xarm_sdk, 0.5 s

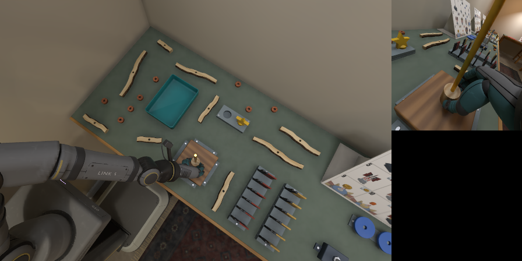R 486 -232 60, 41 5 -91, 11 -99 0, 25, tips 16 18 104, 18 58 105, 4 55 105. Base. Camera 460 -251 729, 19 13 -97, 57 -82 0
arm.set_servo_cartesian([485.5, -231.6, 59.8, -179.9, -24.1, 6.5])
arm.set_gripper_position(266)
arm.move_thumb(15.8, 18.3, 104.1)
arm.move_index(18.3, 57.6, 105.2)
arm.move_middle(4.0, 54.7, 105.2)
base.move(0.0, 0.0, 0.0)

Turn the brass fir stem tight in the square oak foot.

arm.set_servo_cartesian([489.8, -225.1, 60.5, -180.1, -25.3, -57.2])
arm.set_gripper_position(108)
arm.move_thumb(14.8, 37.3, 99.1)
arm.move_index(17.3, 45.6, 101.2)
arm.move_middle(4.1, 50.4, 103.8)
